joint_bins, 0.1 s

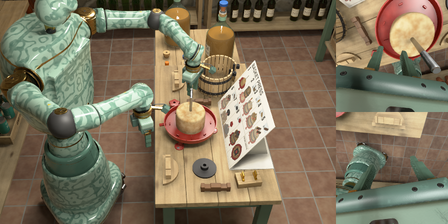R joints 111 31 -106 97 -108 96 -6, 497 -134 251, 0 0 -100, 65 -76 0, 81. L joints 92 35 -86 77 120 -109 -114, 572 227 206, 0 0 -100, -19 -98 0, 40. Torso joints 324. Base. Camera 948 -1045 1366, -26 67 -70, 94 35 -1

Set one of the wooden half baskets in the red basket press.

121 133 128 124 123 125 158 157 128 128 128 128 128 128 128 93 128 128 128 128
